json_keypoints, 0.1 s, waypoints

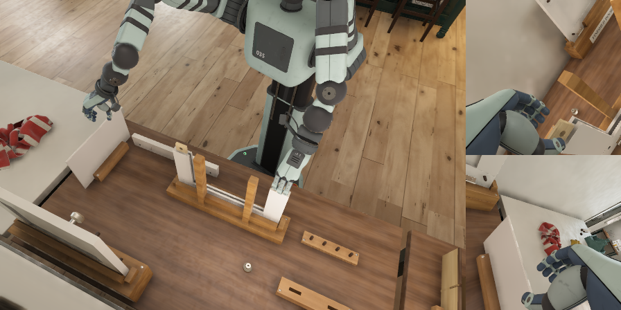R 607 -324 261, -3 -1 -100, 68 -74 -1, 36, tips 13 15 104, 18 63 105, 3 65 105, -10 64 102. L 443 279 307, 0 1 -100, -99 -12 0, 37, tips 13 -15 104, 18 -65 105, 3 -63 106, -11 -63 102. Base. Camera 865 418 1007, -47 -35 -81, -64 77 4
{"right": {"points": [610.9, -322.6, 381.0, 587.8, -303.5, 261.5, 625.9, -344.9, 260.7], "thumb": [13.1, 15.4, 104.0], "index": [17.6, 63.4, 105.2], "middle": [3.4, 65.0, 105.0], "ring": [-10.4, 64.0, 102.3]}, "left": {"points": [442.8, 277.8, 427.0, 415.1, 275.5, 306.9, 471.2, 282.1, 307.2], "thumb": [12.7, -14.8, 104.3], "index": [18.1, -65.0, 105.0], "middle": [2.7, -62.8, 105.7], "ring": [-11.1, -62.9, 102.3]}, "base": [0.0, 0.0, 0.000]}

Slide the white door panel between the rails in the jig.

{"right": {"points": [626.9, -340.7, 367.7, 609.4, -324.2, 247.8, 638.8, -360.9, 247.7], "thumb": [13.1, 25.1, 102.0], "index": [17.6, 57.6, 104.3], "middle": [3.4, 61.8, 105.0], "ring": [-10.4, 62.1, 102.3]}, "left": {"points": [459.5, 288.8, 450.8, 431.4, 288.7, 330.8, 487.1, 286.8, 330.7], "thumb": [12.4, -15.0, 104.2], "index": [17.3, -63.0, 105.0], "middle": [2.8, -63.1, 105.6], "ring": [-11.1, -62.5, 102.3]}, "base": [0.2, -0.8, -0.001]}
